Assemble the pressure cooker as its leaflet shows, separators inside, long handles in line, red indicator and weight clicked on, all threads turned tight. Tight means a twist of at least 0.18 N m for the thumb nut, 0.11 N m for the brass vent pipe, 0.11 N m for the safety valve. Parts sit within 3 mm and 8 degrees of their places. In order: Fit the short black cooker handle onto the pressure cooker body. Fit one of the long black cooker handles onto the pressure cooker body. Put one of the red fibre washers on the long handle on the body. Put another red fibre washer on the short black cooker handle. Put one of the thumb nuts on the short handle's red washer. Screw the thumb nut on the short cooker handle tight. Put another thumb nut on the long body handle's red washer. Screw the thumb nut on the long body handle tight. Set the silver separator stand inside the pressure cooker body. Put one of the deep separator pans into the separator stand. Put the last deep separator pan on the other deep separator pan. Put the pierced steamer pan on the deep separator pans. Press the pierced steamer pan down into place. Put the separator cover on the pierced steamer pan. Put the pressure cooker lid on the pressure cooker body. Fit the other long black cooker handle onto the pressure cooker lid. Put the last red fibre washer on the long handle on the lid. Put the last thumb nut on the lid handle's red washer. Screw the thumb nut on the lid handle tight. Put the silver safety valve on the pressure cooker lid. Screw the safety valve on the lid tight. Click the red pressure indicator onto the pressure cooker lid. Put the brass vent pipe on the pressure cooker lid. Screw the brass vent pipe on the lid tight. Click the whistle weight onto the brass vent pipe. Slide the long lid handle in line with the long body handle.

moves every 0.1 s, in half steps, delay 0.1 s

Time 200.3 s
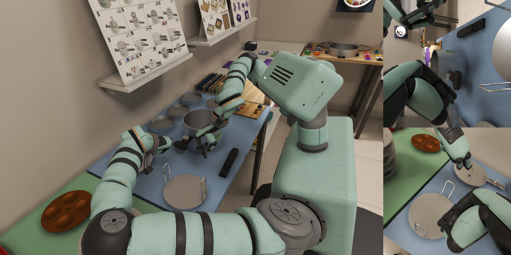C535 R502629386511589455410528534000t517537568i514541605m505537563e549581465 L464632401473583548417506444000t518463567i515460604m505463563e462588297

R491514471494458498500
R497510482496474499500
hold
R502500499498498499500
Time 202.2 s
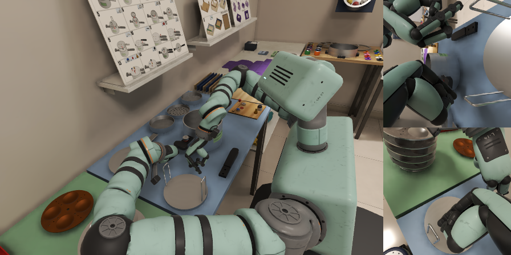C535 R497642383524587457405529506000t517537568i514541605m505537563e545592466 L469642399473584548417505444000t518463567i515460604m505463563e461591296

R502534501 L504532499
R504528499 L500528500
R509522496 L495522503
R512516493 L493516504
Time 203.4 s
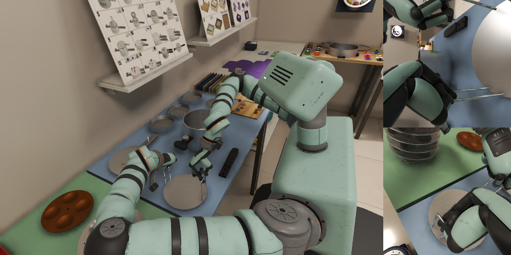C535 R500649381524587457405530506000t517537568i514541605m505537563e544596466 L465649401473584548417505444000t518463567i515460604m505463563e460596298

R502490501 L502490499i500499501
R502488501 L502488501i499498501
R502484499i500498499 L504482501
R502478499 L504478499
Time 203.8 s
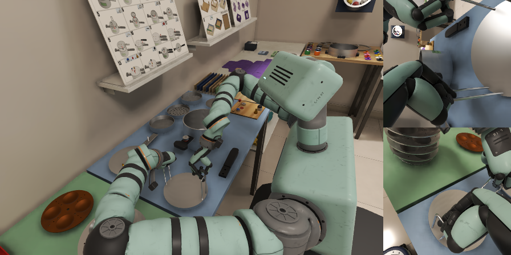C535 R500647381524587457405529506000t517537568i514540605m505537563e544594466 L465647401473584548417505444000t518463567i514457605m505463563e460595297

R504472499i500499500 L502472499i500503499
R504468499 L502468501
R502466499 L502466501i501504499
R502466501 L502466501
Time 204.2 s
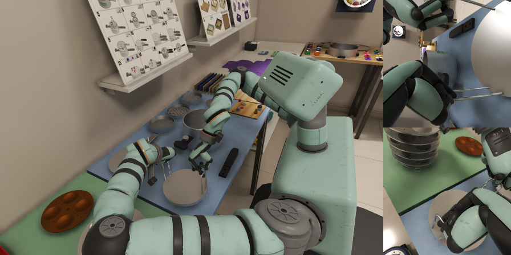C535 R500641381524587457405529506000t517537568i514540605m505537563e545591466 L465641401473584548417505444000t518463567i514460605m505463563e461592297

R502470501 L502470501
R504476499 L504476501
R504484499 L504482499
R502490499 L502488499
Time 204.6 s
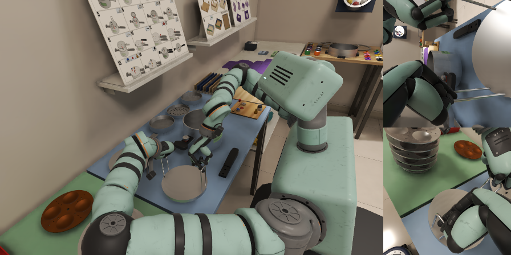C535 R500636382524587457405529506000t517537568i514540605m505537563e546588465 L466636401473584548417505444000t518463567i515461604m505463563e461590296

Li499500500
R502496501
R502496501 Li499499500
hold
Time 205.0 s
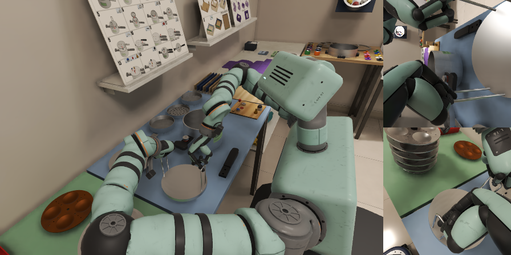C535 R500636382524587457405530506000t517537568i514540605m505537563e546588465 L465635401473584548417505444000t518463567i515461604m505463563e461590296

hold
hold
hold
hold
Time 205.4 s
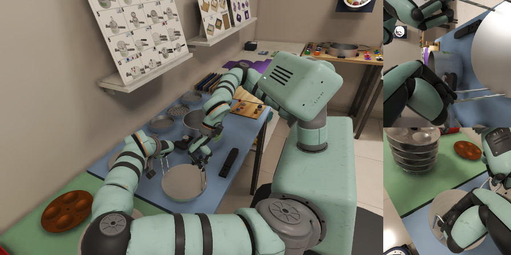C535 R500636382524587457405529506000t517537568i514540605m505537563e546588465 L465635401473584548417505444000t518463567i515462604m505463563e461590296

R502496499 Li499498501
R502494499 L502494501
R504490499 L502488501i499497501
R504484501 L504484499
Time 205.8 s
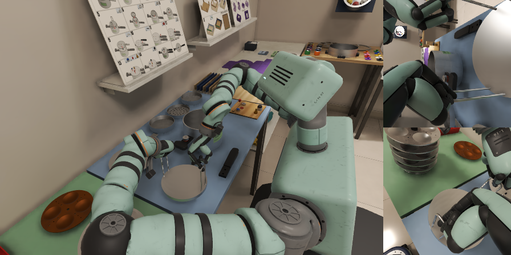C535 R500635381524587457405529506000t517537568i514540605m505537563e546588465 L465635401473584548417505444000t518463567i514459605m505463563e461589296

R502476501 L504476499
R502466499 L502464501
R504454499 L502452501
R504444499 L502444501
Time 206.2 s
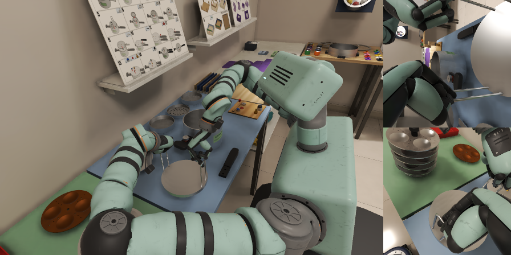C535 R500628381524587457405529506000t517537568i514540605m505537563e547584465 L465628401473584548417505444000t518463567i514458605m505463563e462586296

R502438499 L504438501i500501500
R502434499 L504436499
R504436501 L502436499
R504442499 L502442501i500501500
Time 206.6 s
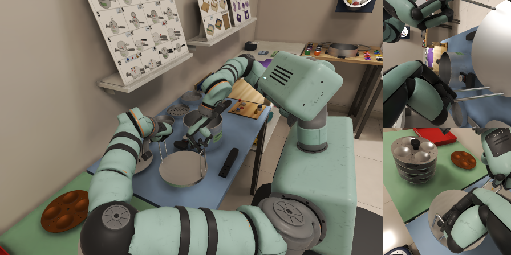C535 R500614382524587457405529506000t517537568i514540605m505537563e549577463 L466614400473584548417505444000t518463567i514459605m505463563e464581296

R502454499 L502452501
R502464501 L504464501
R502476499 L502474501
R502484499 L502484501
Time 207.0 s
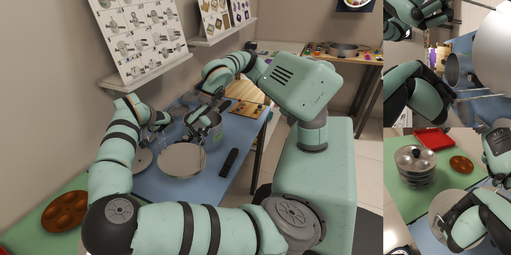C535 R500607381524587457405529506000t517537568i514541605m505537563e550574462 L466606401473584548417505444000t518463567i515460604m505463563e465578297

R502490499 L502490501
R502494501
hold
Ri500498499
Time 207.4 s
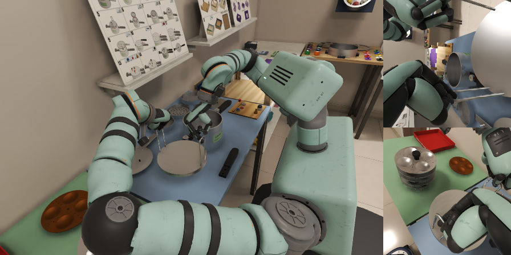C535 R500606382524587457405529506000t517537568i514540605m505537563e550573462 L465606401473584548417505444000t518463567i515460604m505463563e465578297

hold
hold
hold
Ri500501500
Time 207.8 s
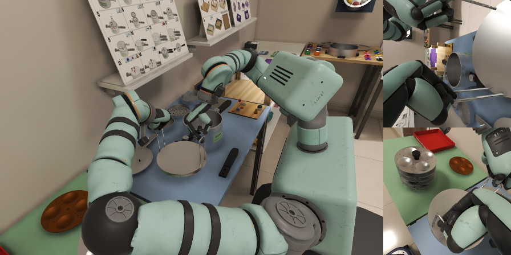C535 R500606382524587457405529506000t517537568i515539604m505537563e550573462 L465606401473584548417505444000t518463567i515460604m505463563e465578297

B501497500
B505488500
Ri500498500 L505496504i499499500 B510475499
Ri499503501 B514463498
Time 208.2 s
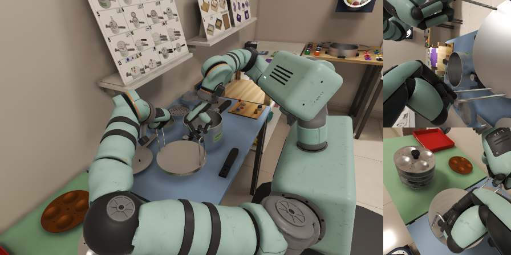C535 R500606386524587458405529507000t517537568i514541605m505537563e552573468 L466605405473583548417506444000t518463567i515461604m505463563e466578304

Ri500498499 L506498516 B517454497
Li499498501 B520448497
B522446498
Li499497501 B521446498
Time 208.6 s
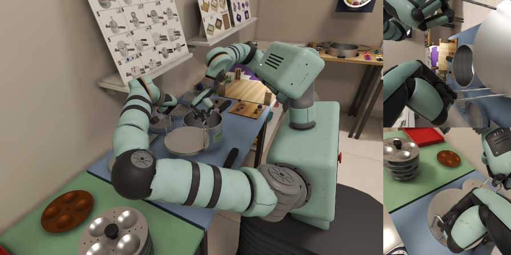C535 R505606413523587457405529507000t517537568i515539604m505537563e556573492 L471605432473584548417505445000t518463567i514459605m505463563e469578328

Ri500500499 B519450497
R505496495 B516458497
Li500501500 B513468498
B508479499
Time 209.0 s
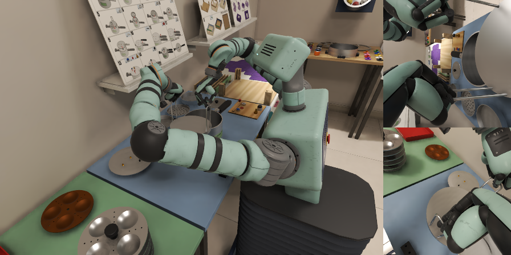C535 R509606434523587456405529508000t517537568i515538604m505537563e560573512 L475605453474584548417505445000t518463567i514458605m505463563e472578348

Li500502499
hold
Li500502499
hold
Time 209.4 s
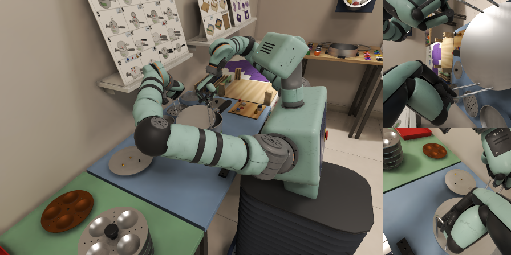C535 R509605434523587457405529508000t517537568i515538604m505537563e561573514 L475605453474583548417506445000t518463567i514459604m505463563e473578350

Ri500501500 Li499498501
hold
Li499499500
Li500503499
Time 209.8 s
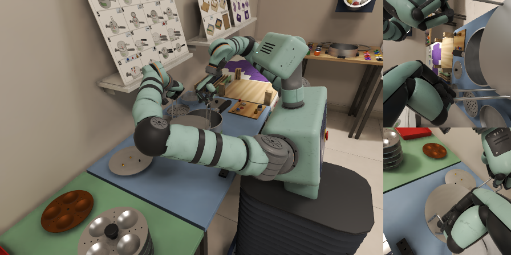C535 R509606435523587457405529508000t517537568i515538604m505537563e561573514 L475606454474584548416505445000t518463567i514457605m505463563e473578351

hold
Li500503499
Li500503499
Ri500502501 Li500503499
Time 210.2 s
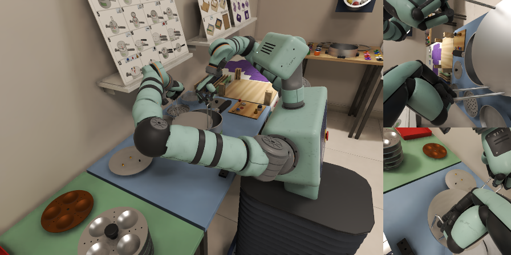C535 R509606434523587457405529508000t517537568i515538604m505537563e561573514 L475605454474584548416505445000t518463567i515460604m505463563e473578350

Li500503499
Ri499502501 Li500502499
Li500501500
hold
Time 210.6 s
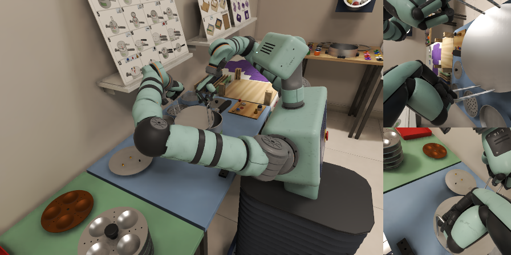C535 R509606434523587457405529508000t517537568i514541605m505537563e561573514 L475605454474584548417505445000t518463567i515462604m505463563e473578351

hold
Li500499500
Ri500499500 Li499498501
Li500499500
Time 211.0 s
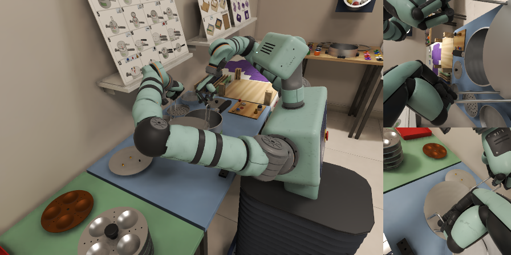C535 R509606434523587457405529508000t517537568i514541605m505537563e561573514 L475605454474584548416505445000t518463567i515462604m505463563e473578351

Li499498501
hold
hold
hold
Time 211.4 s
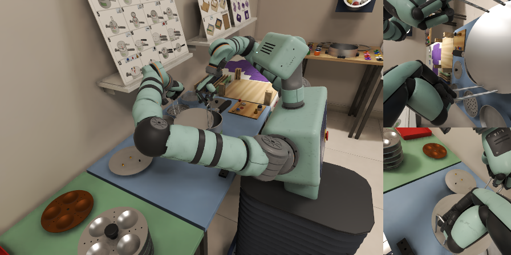C535 R509606434523587457405529508000t517537568i514541605m505537563e561573514 L475605454474584548416505445000t518463567i514459605m505463563e473578351

Ri500498499
Li500501500
hold
Ri499500500
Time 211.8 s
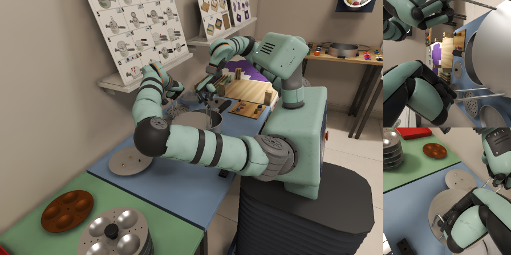C535 R509606434523587457405529508000t517537568i515540604m505537563e561573514 L475605454474584548416505445000t518463567i514460605m505463563e473578351

R504496501i500501501 L504496501
R505496504502502499500 L505498504
R507498506502504499500i500499500 L506498508
R508498510505508497500i500497499 L509498513500502500500
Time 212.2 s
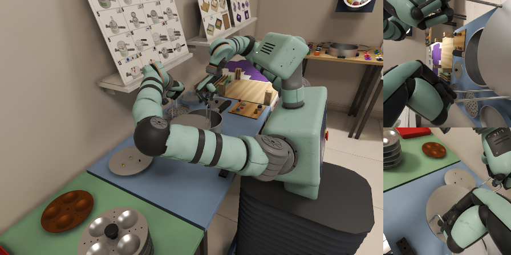C535 R509606435523587457405530510000t517537568i514541605m505537563e561573514 L475606455474584548416505445000t518463567i514460605m505463563e473578351

R510498517507510496500 L512498518
R513500522509514496500 L514500525500502500500
R516502525512518495500 L517502530500504500500
R517502530513520491500 L520504534500504500500
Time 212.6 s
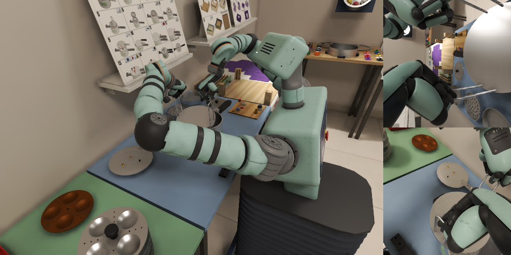C535 R511607440522589461408532522000t517537568i514540605m505537563e564570514 L478606460475584548415506447000t518463567i514460605m505463563e472578357

R518504532515520492500 L520506539502504501500
R520506534515522490500 L520508541502504501500
R521506537515524490500 L522508541500504500500
R521506537517524490500 L522506541500504500500
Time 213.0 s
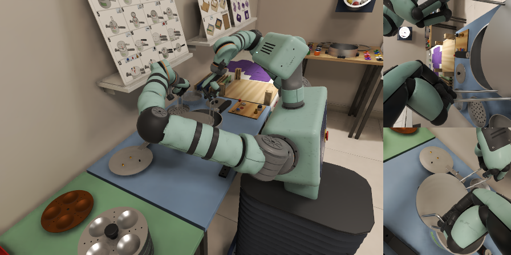C535 R515608448522592467416536541000t517537568i514540605m505537563e569566514 L482609470477584549414506450000t518463567i514460605m505463563e472579366

R519506536518524488500 L522506541502504501500
R518504534515524490500 L520506539502504501500
R517504530513522489500 L519504536500504500500
R515504527513518491500 L516502531
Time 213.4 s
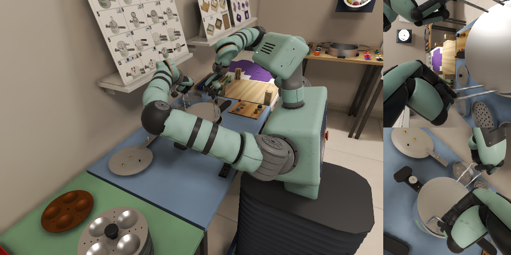C535 R519610456525593473428537559000t517537568i514540605m505537563e571563513 L486611479479584550412506453000t518463567i514460605m505463563e473580376

R513502522510514492500 L514502525502502501500
R510500515508512494500 L513500520502502501500
R509498511507508496500 L510500515
R506498508505506497500 L506498508
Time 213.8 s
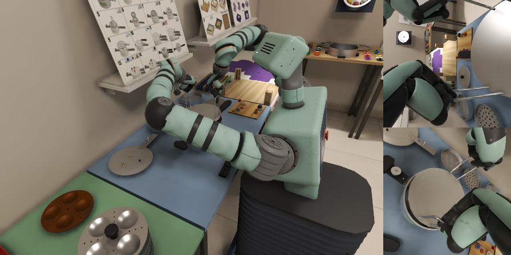C535 R521611461527593476436536568000t517537568i514540605m505537563e573561512 L488611484479584551411506454000t518463567i514460605m505463563e474580381

R505498504 L505496504
R502498501502502499500 L504496501500502500500
hold
R502496499 L501498498
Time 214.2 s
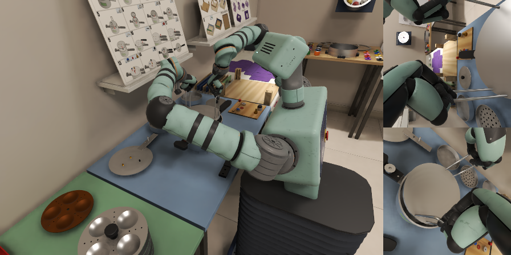C535 R521611462527593477438535570000t517537568i514540605m505537563e573561512 L489611485480584551411506455000t518463567i514460605m505463563e474580382

Li500500499
hold
Li500502499
Li500499500
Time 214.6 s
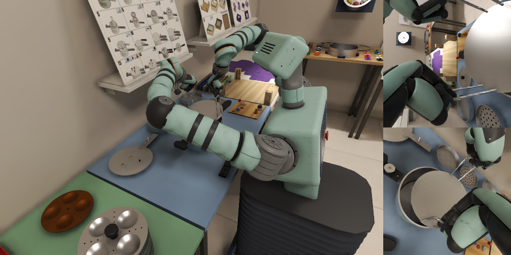C535 R521611462527593477438535570000t517537568i514540605m505537563e573560512 L489611485480584551411506455000t518463567i515460604m505463563e474580382

Li500501500
Li500502499
hold
Li501504499
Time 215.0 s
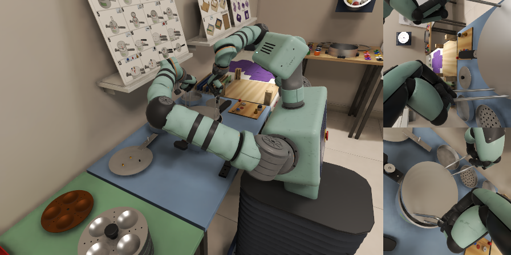C535 R521611462527593477438535570000t517537568i514540605m505537563e573560512 L489611485480584551411506455000t518463567i515462603m505463563e474580382

hold
Li501504499
Li501505498
hold
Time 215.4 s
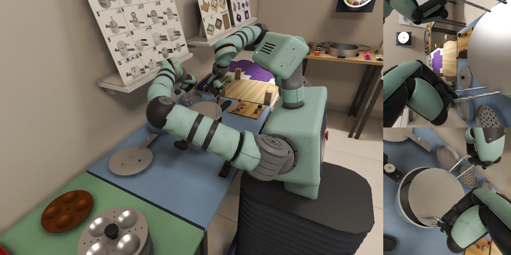C535 R521611462527593477438535570000t517537568i514540605m505537563e573560512 L489611485480584551411506455000t518463567i516465603m505463563e474580382

Li500502499
hold
hold
Ri500499500
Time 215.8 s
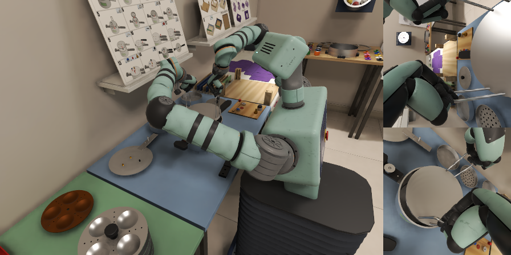C535 R521611462527593477438535570000t517537568i514540605m505537563e573560512 L489611485480584551411506455000t518463567i516466602m505463563e474580382

Li499500500
hold
Li499499500
Li499499500
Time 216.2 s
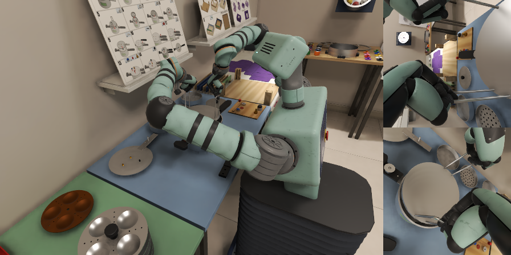C535 R521611462527593477438535570000t517537568i514540605m505537563e573560512 L489611485480584551411506455000t518463567i515465603m505463563e474580382

Li499499500
Li499499500
hold
hold
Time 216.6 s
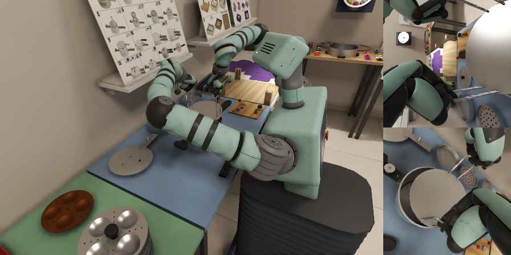C535 R521611462527593477438535570000t517537568i514540605m505537563e573560512 L489611485480584551411506455000t518463567i515464603m505463563e474580382

hold
hold
hold
Li500501500
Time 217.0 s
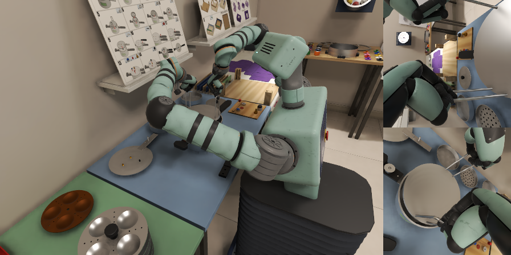C535 R521611462527593477438535570000t517537568i514540604m505537563e573560512 L489611485480584551411506455000t518463567i515464603m505463563e474580382

Li500502499
Ri500501500
Li500503499
Li500503499
